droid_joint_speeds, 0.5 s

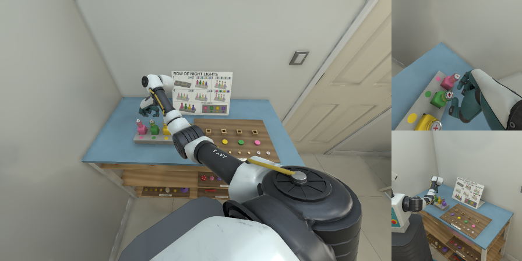R joints 56 -3 56 28 -89 -50, 653 -112 170, 1 0 -100, 54 84 1, 12, tips 18 28 106, 17 66 108, 6 43 74, -10 40 66, -22 39 59. Torso joints 440. Base. Head -32 49. Camera 61 -43 680, 56 -34 -76, -52 -85 0

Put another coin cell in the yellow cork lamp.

[-0.39, 0.36, 0.80, 0.36, -0.39, 0.13, 0.88, 0.000, 0.000, 0.000, 0.000, 0.000, 0.000, 0.000, 0.000, 0.000, 0.000, 0.000, 0.000, 0.000, 0.000, 0.000, 0.000, 0.000, 0.000, 0.000, 0.00, 0.00]
